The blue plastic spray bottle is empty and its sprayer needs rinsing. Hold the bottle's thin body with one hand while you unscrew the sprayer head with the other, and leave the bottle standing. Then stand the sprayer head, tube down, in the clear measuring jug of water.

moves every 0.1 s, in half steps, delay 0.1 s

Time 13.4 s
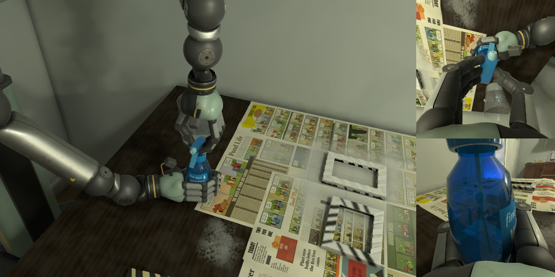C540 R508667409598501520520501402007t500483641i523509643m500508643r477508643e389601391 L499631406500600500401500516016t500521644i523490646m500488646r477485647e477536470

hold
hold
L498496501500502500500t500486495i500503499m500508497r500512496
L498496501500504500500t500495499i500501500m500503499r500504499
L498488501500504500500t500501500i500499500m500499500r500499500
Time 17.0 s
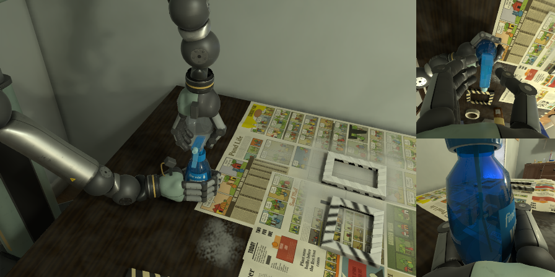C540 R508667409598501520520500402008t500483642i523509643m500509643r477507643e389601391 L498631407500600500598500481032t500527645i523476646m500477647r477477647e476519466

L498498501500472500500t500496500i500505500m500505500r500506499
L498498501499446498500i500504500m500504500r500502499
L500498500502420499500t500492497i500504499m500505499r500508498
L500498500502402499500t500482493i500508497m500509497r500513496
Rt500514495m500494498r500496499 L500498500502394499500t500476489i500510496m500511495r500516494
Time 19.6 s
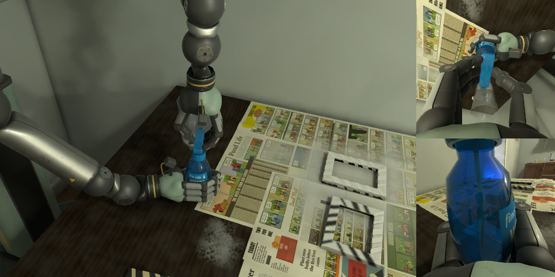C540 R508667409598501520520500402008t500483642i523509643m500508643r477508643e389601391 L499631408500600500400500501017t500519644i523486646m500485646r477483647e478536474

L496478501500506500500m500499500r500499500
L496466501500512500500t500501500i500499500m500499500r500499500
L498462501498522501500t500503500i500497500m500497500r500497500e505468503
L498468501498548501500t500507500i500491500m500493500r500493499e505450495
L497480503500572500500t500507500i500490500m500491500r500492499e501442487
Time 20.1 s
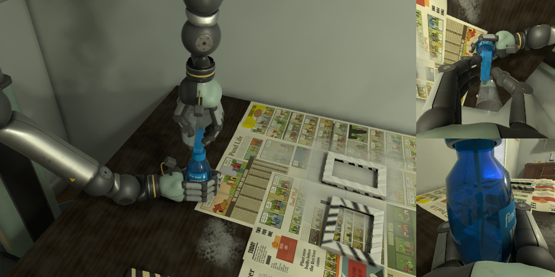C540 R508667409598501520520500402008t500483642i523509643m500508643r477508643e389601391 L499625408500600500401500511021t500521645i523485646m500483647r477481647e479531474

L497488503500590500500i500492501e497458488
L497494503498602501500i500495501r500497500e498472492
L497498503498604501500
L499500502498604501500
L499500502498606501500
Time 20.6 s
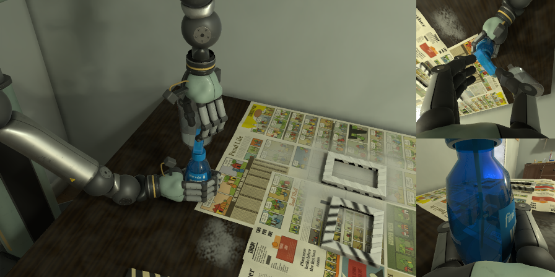C540 R508667409598501520520500402008t500483642i523509643m500508643r477508643e389601391 L499622408500600500441500581036t500528645i523474647m500474647r477474647e479520473

L499498502498606499500
L497498503499606498500
L496498501500606500500
L496498501498606501500e491470482
L499498502498604501500e492474486
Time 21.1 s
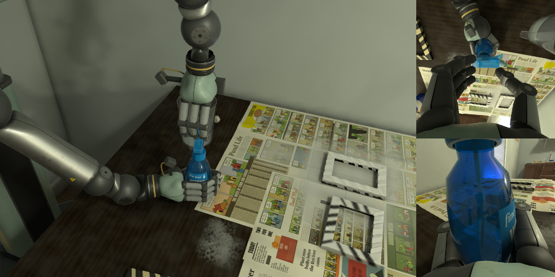C540 R508667409598501520520500402008t500483642i523509643m500508643r477508643e389601391 L498622409500600500535500593036t500528645i523474647m500474647r477473647e478514470

L497498503498604501500e495490491
L497498503498604501500e499504498
L499502502498596499500e502510501
Re508494500 L499508502498586499500e502516499
L498522501500562500500e500524492
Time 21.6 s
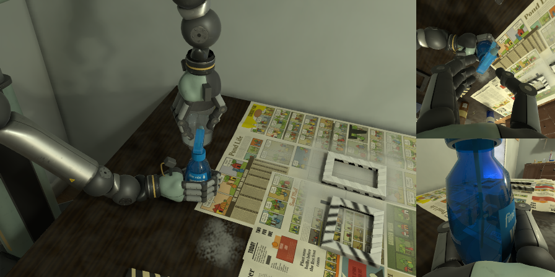C540 R508667409598501520520500402008t500483642i523509643m500508643r477508643e389601391 L498622409500600500597500526036t500528645i523474647m500474647r477473647e477511470

L496536501500538500500
L496534499500520500500
L496526501500508500500
L499514502
hold
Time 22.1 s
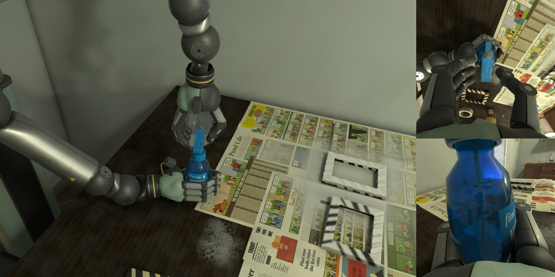C540 R508667409598501520520500402008t500483642i523509643m500508643r477508643e389601391 L498630409500600500600500491036t500528645i523474647m500474647r477473647e477516468

hold
hold
Lt500497500i500504500m500504500r500503500
L498498501500496500500t500493500i500507500m500507500r500507500
Lt500490500i500510500m500510500r500510500
L499498502500492500500t500490500i500505500m500505500r500510500
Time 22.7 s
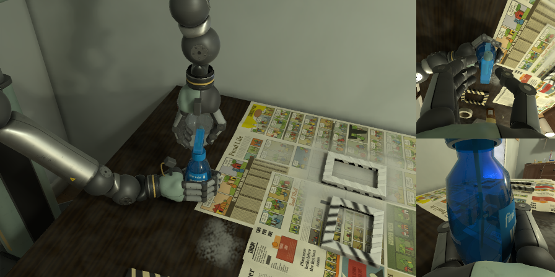C540 R508667409598501520520500402008t500483642i523509643m500508643r477508643e389601391 L498631409500600500600500493031t500526645i523477647m500477647r477476647e477517468

L496498501500472500500t500495500i500505500m500505500r500505500
L494498502500448500500t500499500i500501500m500501500r500501500
L494498500502426499500t500491496i500505498m500505498r500506497
L493498498502410499500t500482492i500509496m500509496r500511495
L493498496502404499500t500477489i500511495m500511495r500515494
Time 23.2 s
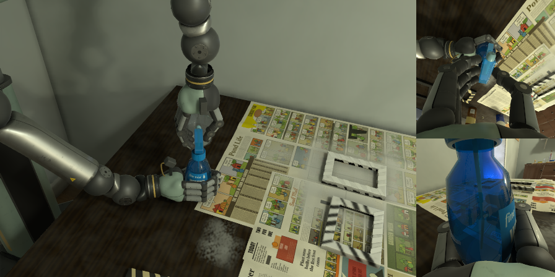C540 R508667409598501520520500402008t500483642i523509643m500508643r477508643e389601391 L498630410500600500596500528019t500520645i523484646m500483646r477481647e478520470

L495498495502402499500i500509497m500511496
L495498495502402499500t500477489i500509497m500511496r500515495
L495496495502400499500t500477489m500512496
L496496495502400499500
L498496494502402499500e495516497
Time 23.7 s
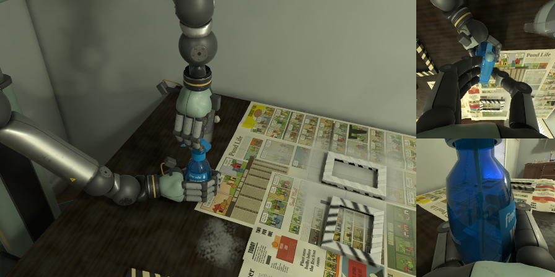C540 R508667409598501520520500402008t500483642i523509643m500508643r477508643e389601391 L497631408499600500537500593015t500518644i523487645m500485646r477482646e478529472

L499492496502414499500e496500495
L497486497502430499500e498496492
L498488499500458500500e499498498
hold
hold
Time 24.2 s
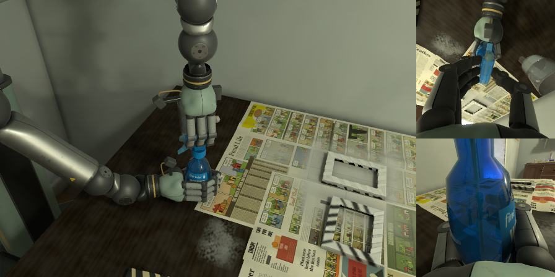C540 R508667409598501520520500402008t500483642i523509643m500508643r477508643e389601391 L497629407499600500469500595015t500518644i523486645m500485646r477483646e478530472

hold
L498488501
L496476501e501476498
L498456501e502460499
L498438501e504444499
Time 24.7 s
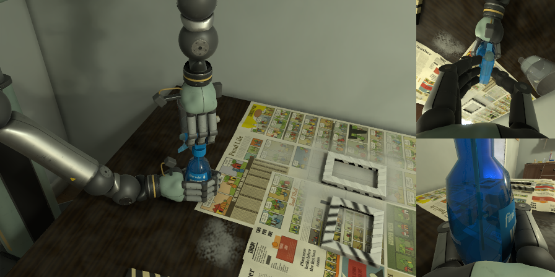C540 R508668409598501520520500402008t500483642i523509643m500508643r477508643e389601391 L497627407499600500468500595015t500518644i523486646m500485646r477483646e478528473

L498420501e500432500
L498404501e496420499
L498396501e492418500
L499396504502502499500e485412500
L497400513502510499500e483416507
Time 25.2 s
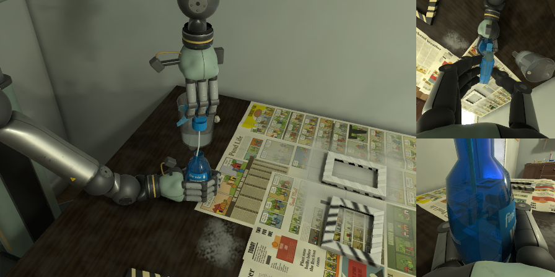C540 R508667409598501520520500402008t500483642i523509643m500508643r477508643e389601391 L497605407500600499468500595015t500518644i523486646m500485646r477483646e478508474

L497408528504518501500e482422516
L497446561504522501500e491440540
L498482590504524501500t500478490i500510496m500511496r500514495e502462566
L498504604504526501500
L499512606505526503500
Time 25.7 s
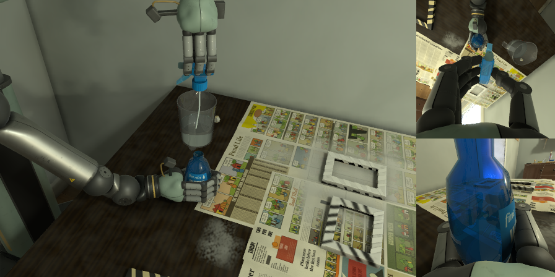C540 R507667409598501520520500402008t500483642i523509643m500508643r477508643e389601391 L497587419500600503484498599015t500518644i523486646m500484646r477483646e475490484

L498514602505526503500
L498512602504526501500
L498512602504526501500
L497512599505524503500
L498510580503520503500
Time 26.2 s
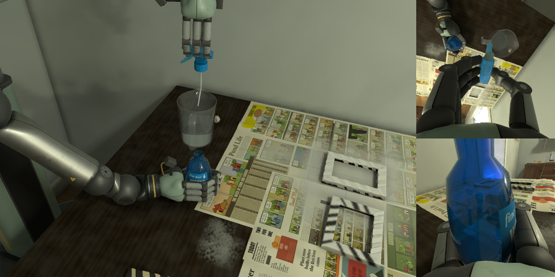C540 R508667409598501520520500402008t500483642i523509643m500508643r477508643e389601391 L497591448500600506509494599015t500518644i523486646m500484646r477483646e476489507

L497506557502514501500
L497502528502508499500
hold
hold
hold
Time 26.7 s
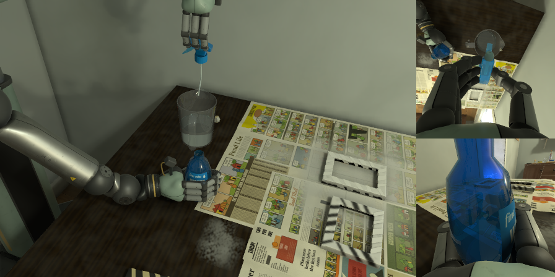C540 R508667409598501520520500402008t500483642i523509643m500508643r477508643e389601391 L496593461500600508520492598015t500518644i523486646m500484646r477483646e475490517

hold
hold
hold
hold
Rt500510497i500494498m500496499r500497499 L497516497
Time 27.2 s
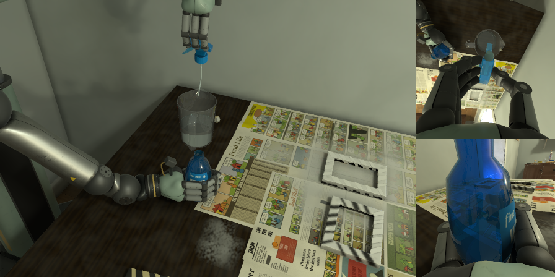C540 R508667409598501520520500402008t500483642i523509643m500508643r477508643e389601391 L496593461499600508520492598015t500518644i523486646m500484646r477483646e475490517

Rt500504499i500498499m500499500r500499500 L497538497502500499500
Rt500499500i500501500m500501500r500501500 L499562496504500501500
L499576496
L497582497504500499500
Rt500501499i500501500m500501500r500501500 L497582497504500499500e520562474
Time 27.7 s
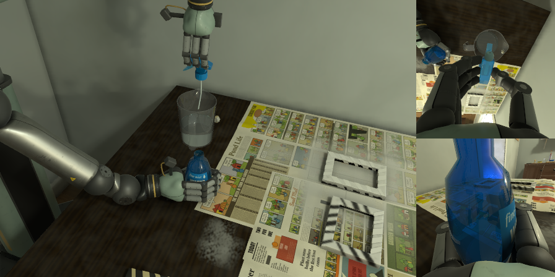C540 R508667409598501520520500402014t500479642i523511643m500510643r477510643e389601391 L497607460499599511520490597015t500518644i523486646m500484646r477483646e478497513

Rt500500499i500502500m500502500r500502500 L496580495504500499500e517564472
Rt500494500i500511501m500511501r500511501 L497576497
Rt500487502i500519502m500518502r500518502 L498564499502500499500
Rt500481502i500523502m500523502r500526502 L498552499e506544484
Rt500481502i500520502m500520502r500520502 L496540499e504544493
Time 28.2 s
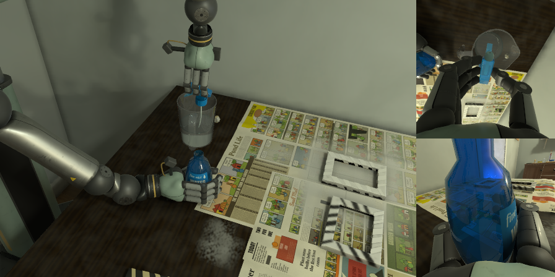C540 R508668409598501520520500402035t500471643i523524645m500523645r477523645e389601391 L497628459499599514520487597015t500518644i523486646m500484646r477483646e482511506

Rt500486501i500513501m500514501r500514501e504498501 L498530501e502536499
Rt500489501i500510501m500511501r500510501 L498520501
Rt500490500i500509500m500510500r500510500 L496512501
Rt500489500i500511500m500511500r500511500 L498502499t500479490i500511495
Rt500488500i500511500m500511500r500512500 L498500499
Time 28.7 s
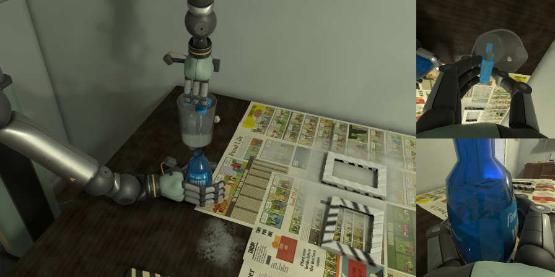C540 R508667409598501520520500402076t500451645i523545647m500545647r477545647e389601391 L497634460499599514520487597015t500518644i523486645m500484646r477483646e482519506

Rt500490500i500509500m500509500r500509500
Rt500495500i500506500r500506500
hold
Rt500501500 Lt500478489r500515494
R498496499
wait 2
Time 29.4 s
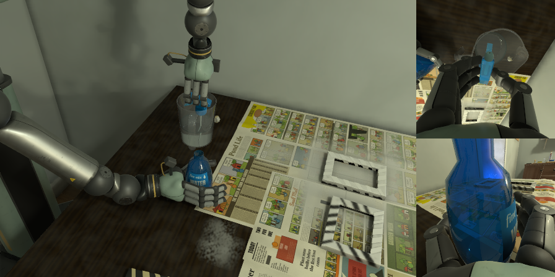C540 R508667409598501520520500402095t500443645i523556647m500555647r477556647e389601391 L497634460499599514520487597015t500517644i523486645m500484646r477483646e482519506

R498496499
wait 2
R474498495 Lt500489496i500506498m500506499r500508498
R449498489 Lt500501500i500501500m500501500r500501500
R423496484 Li500499500m500499500r500499500
R412488483500500500500e384526487 L496498499
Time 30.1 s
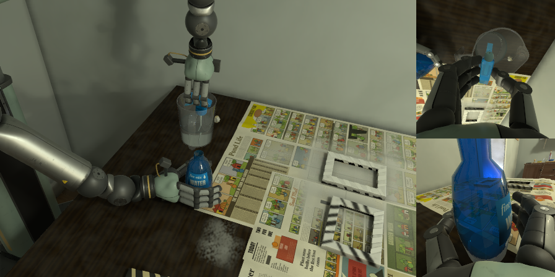C540 R503667408598501520520500402095t500443645i523556647m500555647r477556647e380604390 L497634459499599514520487597017t500518644i523486645m500484646r477482647e482519506

R410480482498500509500e372518488 L498486499t500500499i500499500m500499500r500499500
R419468485497500518500e373506492 L499472496t500501500i500499500m500499500r500499500
R427452483496500522500 L501452496t500504500i500495500m500495500r500495500
R432434486495500526500 L504434499t500510501i500489501m500491500r500492500
R436420487494500531500 L514418513t500513501i500486501m500488500r500489500
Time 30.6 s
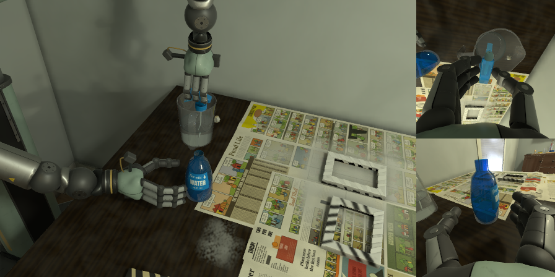C540 R481661404597514519520500402095t500443645i523556647m500555647r477556647e346608388 L497629459499599514520487597022t500521644i523483646m500481646r477480647e482516507

R443416489494500531500 L523416531t500512501i500487501m500489500r500490500
R454426490495500526500 L527426538
R465444495495500520500 L522446533t500504500m500496500
R480466495497500511500 L514470521
hold
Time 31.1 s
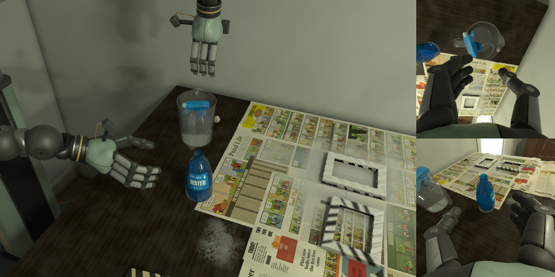C540 R467643401590539518519500402095t500443645i523556647m500555647r477556647e325604387 L503610466499599513520487597048t500534645i523468647m500468646r477467647e479505516

hold
hold
hold
L496498501
hold
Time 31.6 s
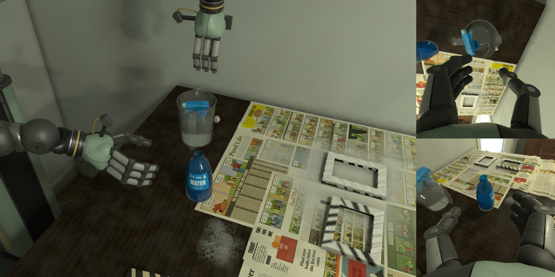C540 R466642401590541518520500402095t500443645i523556647m500555647r477556647e324603386 L504609467499599514520487597049t500535645i523467647m500468646r477467647e479504517

R499500502 L497498503
hold
R500500500 L498498501
hold
hold
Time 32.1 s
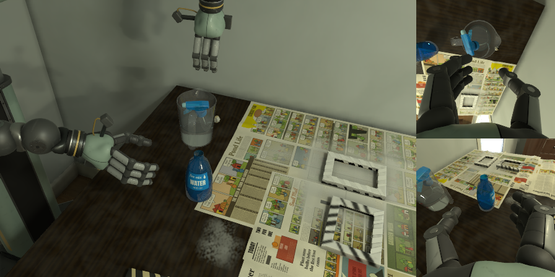C540 R466642401590541518520500402095t500443645i523556647m500555647r477556647e325603387 L503608467499599514520487597049t500535645i523467647m500468646r477467647e479504517

hold
hold
hold
hold
hold
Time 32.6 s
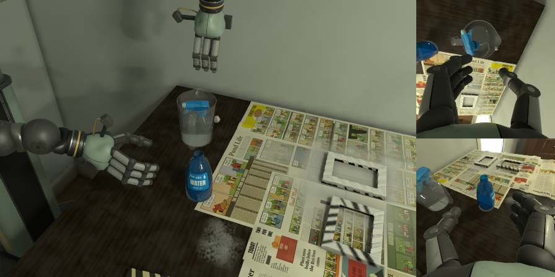C540 R466642401590541518520500402095t500443645i523556647m500555647r477556647e325603387 L503608467499599514520487597049t500535645i523467647m500468646r477467647e479504517

done
